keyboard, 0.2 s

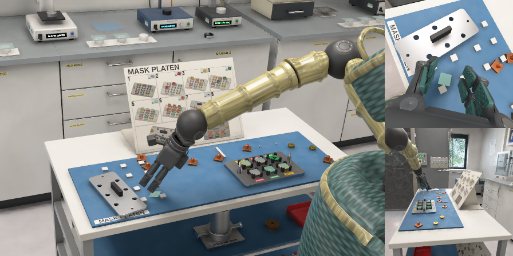R -68 896 1387, -46 88 13, 28 0 96, 54. Camera 963, 3 46 89, 100 -6 0

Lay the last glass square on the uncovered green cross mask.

> a1 f4 s1
